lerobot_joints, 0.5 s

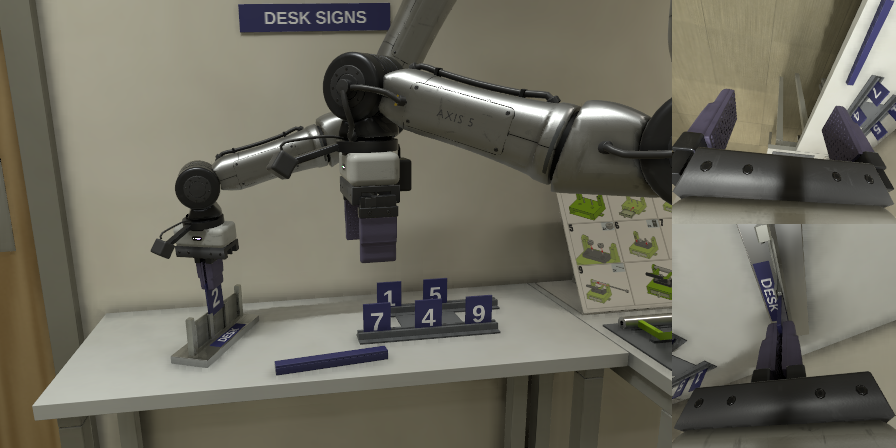R joints 21 5 -8 54 3 -77 -61, 501 -263 120, -4 -8 -100, 91 -41 0, 3. L joints -4 9 -40 115 4 -106 42, 277 59 260, 0 0 -100, 0 -100 0, 94. Torso joints 687. Base. Camera 388 650 413, -12 -97 -22, -99 13 -3
{"right_j1.pos": 21.0, "right_j2.pos": 5.1, "right_j3.pos": -8.0, "right_j4.pos": 54.4, "right_j5.pos": 3.2, "right_j6.pos": -77.4, "right_j7.pos": -61.0, "right_grip.pos": 3, "left_j1.pos": -4.1, "left_j2.pos": 9.0, "left_j3.pos": -40.2, "left_j4.pos": 115.2, "left_j5.pos": 4.3, "left_j6.pos": -106.3, "left_j7.pos": 42.0, "left_grip.pos": 100, "t1.pos": 687.3, "forward.pos": 0.0, "left.pos": 0.0, "turn_left.pos": 0.0}

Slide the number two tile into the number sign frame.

{"right_j1.pos": 22.4, "right_j2.pos": 5.4, "right_j3.pos": -6.2, "right_j4.pos": 45.4, "right_j5.pos": 7.5, "right_j6.pos": -67.9, "right_j7.pos": -64.9, "right_grip.pos": 1, "left_j1.pos": -4.1, "left_j2.pos": 9.0, "left_j3.pos": -40.2, "left_j4.pos": 115.2, "left_j5.pos": 4.3, "left_j6.pos": -106.3, "left_j7.pos": 42.0, "left_grip.pos": 100, "t1.pos": 687.2, "forward.pos": 0.0, "left.pos": 0.0, "turn_left.pos": 0.0}
